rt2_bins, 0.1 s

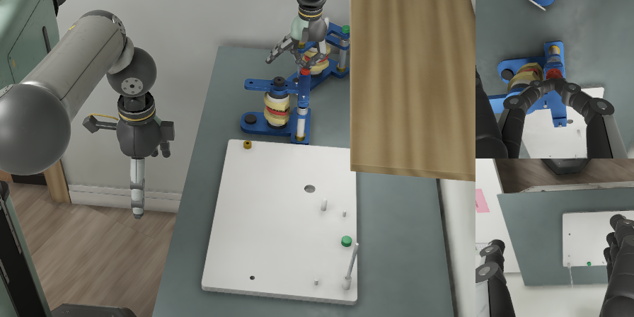R 349 -135 379, 0 0 -100, 0 100 0, 126, tips 0 -75 145, 23 74 147, 0 74 147, -23 74 147. L 638 504 184, 1 0 -100, 98 -20 1, 0, tips 0 7 144, 23 -95 136, 0 -3 146, -23 -97 134. Base. Camera 585 -939 1223, -6 72 -70, 100 9 0

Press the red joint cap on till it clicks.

0 128 128 128 128 128 128 0 128 128 128 128 128 128 128 128 128 128 128 128 128 128 126 128 128 128 255 128 128 128 128 128 128 128 128 128 128 129 129 128 128 128
